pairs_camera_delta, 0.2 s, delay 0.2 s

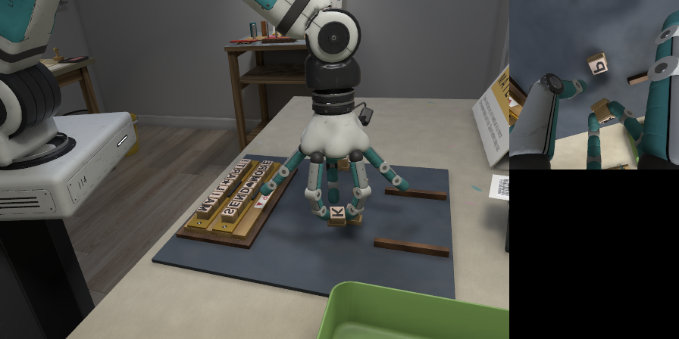R 127 54 636, 9 93 35, -10 36 -93, 44, tips 0 -30 147, 110 -35 132, 18 24 147, -18 24 146, -111 -36 131. Base. Camera 408, -10 -89 -45

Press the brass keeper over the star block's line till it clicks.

position x=+1 y=+4 z=+4 rotation rx=-3.7 ry=-0.2 rz=+0.2 grip=-2 index index_x=+4 index_y=-1 index_z=-4 middle middle_x=-2 middle_y=-1 middle_z=-1 ring ring_x=+2 ring_y=+0 ring_z=-1 little little_x=-2 little_y=-1 little_z=-1 | base forward=+0 left=+0 turn_left=+0.0
